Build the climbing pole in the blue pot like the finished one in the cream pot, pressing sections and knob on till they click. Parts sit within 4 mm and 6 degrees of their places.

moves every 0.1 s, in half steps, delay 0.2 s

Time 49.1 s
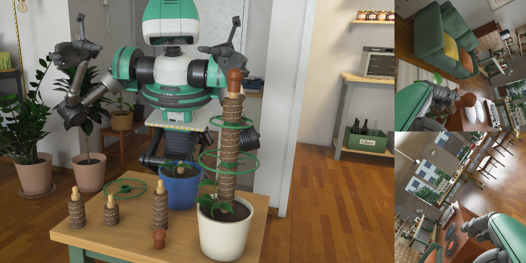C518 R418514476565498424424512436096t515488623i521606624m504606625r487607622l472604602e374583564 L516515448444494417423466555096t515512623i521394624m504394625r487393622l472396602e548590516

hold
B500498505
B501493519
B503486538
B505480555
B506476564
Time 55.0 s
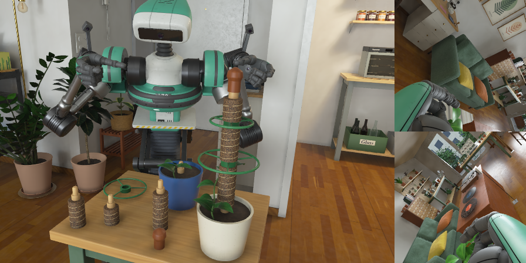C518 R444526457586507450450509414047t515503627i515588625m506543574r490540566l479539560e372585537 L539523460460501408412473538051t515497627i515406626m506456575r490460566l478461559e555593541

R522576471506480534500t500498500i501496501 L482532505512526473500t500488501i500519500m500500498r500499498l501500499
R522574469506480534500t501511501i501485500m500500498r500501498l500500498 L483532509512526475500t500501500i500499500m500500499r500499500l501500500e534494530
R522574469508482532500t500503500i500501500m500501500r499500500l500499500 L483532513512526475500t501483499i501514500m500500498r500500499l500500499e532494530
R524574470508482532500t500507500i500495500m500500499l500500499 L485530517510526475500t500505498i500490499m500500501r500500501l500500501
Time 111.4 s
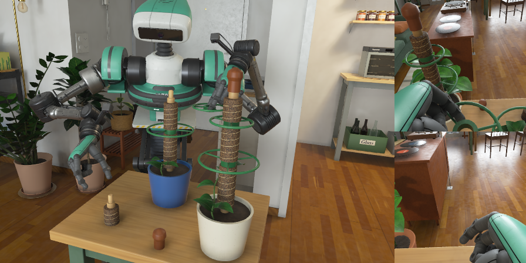C518 R434600447553577463443500418043t515507625i515586625m506544574r490540566l479539560e359573541 L511547469451587499498500600019t515478624i516433626m507455563r490457556l478458551e568573534

L409436520500502502500e479422457
L411466516e472448464
L421494513500502502500e468480472
L446520507
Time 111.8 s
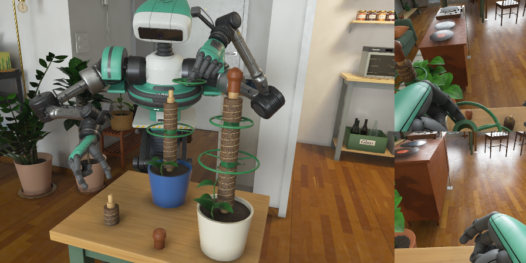C518 R434600447553577463443500418043t515507625i515586625m506544574r490540566l479539560e359573541 L495531473452587499499500600019t515478624i516433626m507455563r490457556l478458551e566555524

L472530504
L492524502
hold
hold
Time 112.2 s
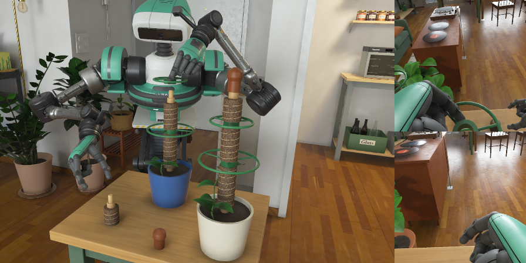C518 R434600447553577463443500418043t515507625i515586625m506544574r490540566l479539560e358573541 L483533474451587500500500600019t515478624i516433626m507455563r490457556l478458551e562553520

hold
L506510494
L509520491502500498500
L508526494
L504528498
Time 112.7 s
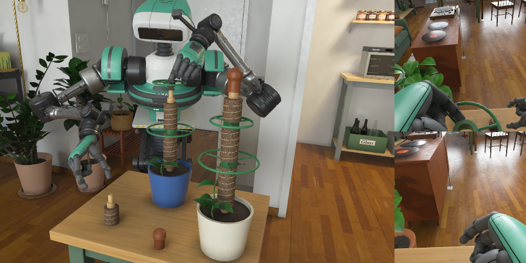C518 R434600447553577463443500418043t515507625i515586625m506544574r490540566l479539560e358573541 L483535474451587500500500600019t515478624i516433626m507455563r490457556l478458551e562555521

L500526500
L500522500
L500520500
L500520500
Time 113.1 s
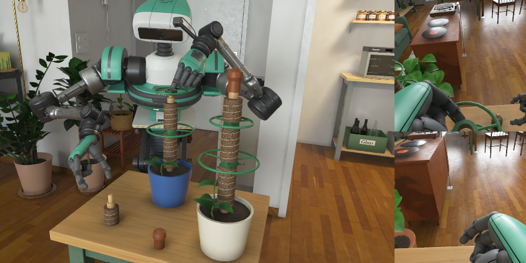C518 R434600447553577463443500418043t515507625i515586625m506544574r490540566l479539560e358573541 L484540473452588500500499600019t515478624i516433626m507455563r490457556l478458551e564558523

L500520500
L500518500
L500510502
hold
